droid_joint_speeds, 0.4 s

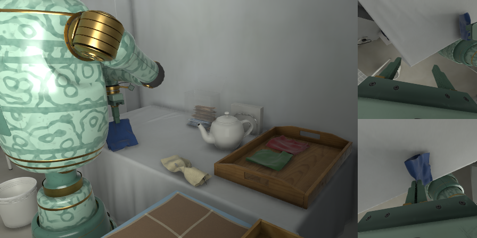R joints 68 -16 -91 75 101 -116 141, 330 144 111, -2 -9 -100, -19 -98 9, 3. L joints -11 123 1 122 129 -68 6, 370 392 284, 1 -1 -100, -71 -71 0, 81. Torso joints 347. Base. Camera -332 -884 495, 68 66 -31, 69 -72 -5

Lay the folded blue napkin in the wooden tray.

[0.11, 0.11, 0.03, 0.25, 0.13, -0.05, 0.12, 0.95, 0.00, 0.00, 0.00, 0.00, 0.00, 0.00, 0.00, 0.26, 0.000, 0.000, 0.000, 0.000]
